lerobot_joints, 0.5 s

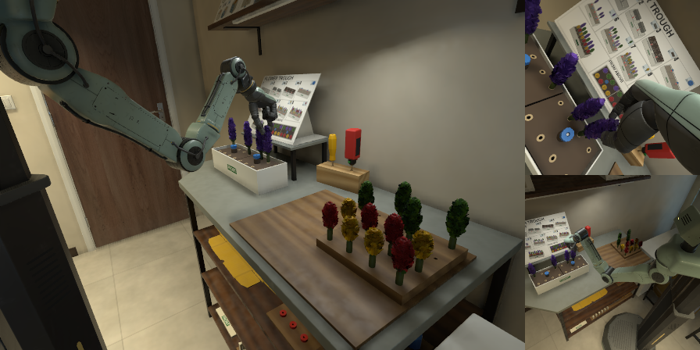R joints 22 40 99 -10 -101 -9, 687 -282 226, -8 -19 -98, 92 -39 0, 16, tips 20 31 148, 21 78 150, 8 54 76, -13 52 67. Torso joints 613. Base. Camera -368 -574 446, 89 27 -35, 27 -96 -8
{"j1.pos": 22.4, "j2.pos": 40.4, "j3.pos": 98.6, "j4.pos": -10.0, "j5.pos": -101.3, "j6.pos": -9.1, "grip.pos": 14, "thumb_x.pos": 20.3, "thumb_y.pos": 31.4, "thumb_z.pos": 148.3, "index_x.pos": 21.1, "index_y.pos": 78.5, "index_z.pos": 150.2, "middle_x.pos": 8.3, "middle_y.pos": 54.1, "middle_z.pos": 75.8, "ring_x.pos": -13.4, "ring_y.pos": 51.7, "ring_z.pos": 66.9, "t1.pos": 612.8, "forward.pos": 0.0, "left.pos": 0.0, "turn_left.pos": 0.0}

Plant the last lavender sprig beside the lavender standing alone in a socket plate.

{"j1.pos": 22.4, "j2.pos": 40.4, "j3.pos": 98.6, "j4.pos": -10.0, "j5.pos": -101.3, "j6.pos": -9.1, "grip.pos": 16, "thumb_x.pos": 20.3, "thumb_y.pos": 30.2, "thumb_z.pos": 148.4, "index_x.pos": 20.7, "index_y.pos": 80.5, "index_z.pos": 150.1, "middle_x.pos": 8.3, "middle_y.pos": 54.2, "middle_z.pos": 75.9, "ring_x.pos": -13.4, "ring_y.pos": 51.3, "ring_z.pos": 67.2, "t1.pos": 612.8, "forward.pos": -0.1, "left.pos": 0.0, "turn_left.pos": 0.0}
